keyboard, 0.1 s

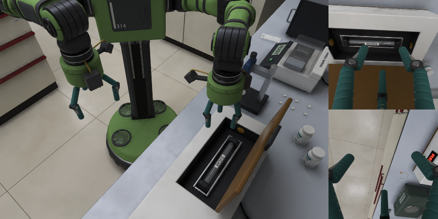R -182 452 401, 0 100 0, 99 0 13, 102. L 152 497 378, 9 99 -7, 13 5 99, 62. Camera 720, 0 77 64, 100 0 0

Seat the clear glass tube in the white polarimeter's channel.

esc
